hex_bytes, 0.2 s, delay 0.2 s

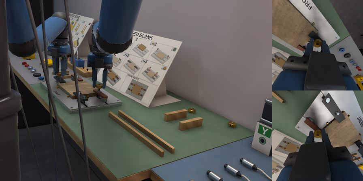R -118 352 1107, 0 100 0, -100 0 3, 29. L -309 352 1240, 0 100 0, -93 0 36, 29. Base. Camera 429, 3 31 95, 100 -8 0

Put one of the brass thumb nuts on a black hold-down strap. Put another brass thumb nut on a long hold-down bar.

7FF7FC841800800800FF27FB80683B800800800FEB800800800
